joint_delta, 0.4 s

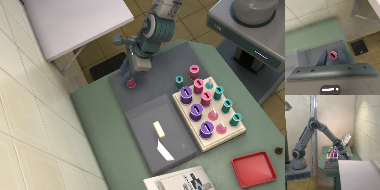R joints 43 25 42 119 -78 31 -89, 587 -132 103, 48 -31 -82, -55 -84 0, 33. Torso joints 479. Camera 781 285 874, -20 -37 -91, -70 70 -13

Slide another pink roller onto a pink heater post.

R484510482509453493549511
